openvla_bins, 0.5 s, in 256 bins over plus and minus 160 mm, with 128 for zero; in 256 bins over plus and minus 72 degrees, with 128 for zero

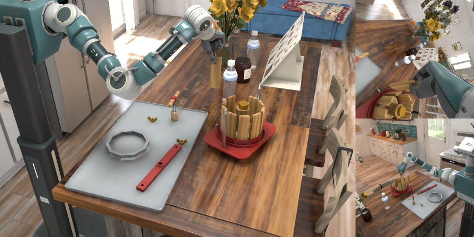R 136 -221 1358, 30 80 51, 23 -59 78, 0, tips 15 36 124, 16 56 125, 7 46 63, -10 43 56, -22 42 51. Base. Camera 904, -2 -83 -56

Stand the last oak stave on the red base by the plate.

207 162 154 129 122 120 0 128 128 128 128 128 128 128 128 128 128 128 128 128 128 128 128 128 128
